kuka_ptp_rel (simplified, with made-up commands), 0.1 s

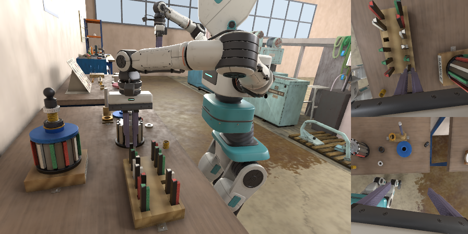R joints -8 126 36 96 -49 107 -153, 350 -368 349, 0 0 -100, 0 -100 0, 128. L joints 117 49 -118 96 -73 82 -38, 481 284 109, 0 0 -100, 98 18 0, 12. Torso joints 341. Base. Camera 446 897 419, -16 -93 -33, -99 15 6

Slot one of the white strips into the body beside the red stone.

L: PTP_REL {A1 0.27, A2 -0.01, A3 0.17, A4 -0.07, A5 0.20, A6 0.37, A7 -0.03}
L: GRIP(6.8)
